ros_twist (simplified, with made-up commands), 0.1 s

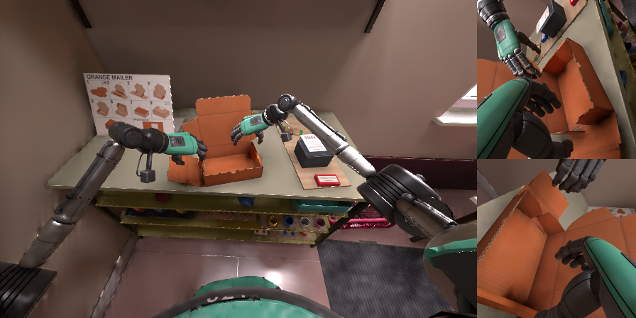R 589 -108 125, 31 4 -95, 4 100 5, 84, tips 15 -3 124, 21 96 125, 4 96 125, -12 96 122, -27 94 107. L 499 104 142, 35 3 -93, -24 97 -6, 49, tips 15 -15 124, 21 -79 125, 4 -79 125, -12 -80 122, -27 -83 109. Base. Head -7 44. Camera 108 -10 548, 68 -9 -73, -12 -99 1

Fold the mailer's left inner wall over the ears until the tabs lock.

right_twist: {linear: {x: -0.008, y: 0.073, z: -0.013}, angular: {x: -0.10, y: 0.60, z: -0.23}}
right_gripper: {position: 0.084}
right_thumb: {thumb_x: 0.000, thumb_y: 0.000, thumb_z: 0.000}
right_index: {index_x: 0.000, index_y: 0.000, index_z: 0.000}
right_middle: {middle_x: 0.000, middle_y: 0.000, middle_z: 0.000}
right_ring: {ring_x: 0.000, ring_y: 0.000, ring_z: 0.000}
right_little: {little_x: 0.000, little_y: 0.000, little_z: 0.000}
left_twist: {linear: {x: 0.009, y: 0.097, z: 0.035}, angular: {x: -0.38, y: 0.26, z: 0.44}}
left_gripper: {position: 0.049}
left_thumb: {thumb_x: 0.000, thumb_y: 0.000, thumb_z: 0.000}
left_index: {index_x: 0.000, index_y: 0.000, index_z: 0.000}
left_middle: {middle_x: 0.000, middle_y: 0.000, middle_z: 0.000}
left_ring: {ring_x: 0.000, ring_y: 0.000, ring_z: 0.000}
left_little: {little_x: 0.000, little_y: 0.000, little_z: 0.000}
cmd_vel: {linear: {x: 0.000, y: 0.000}, angular: {z: 0.00}}
head: {pan: 0.00, tilt: 0.00}
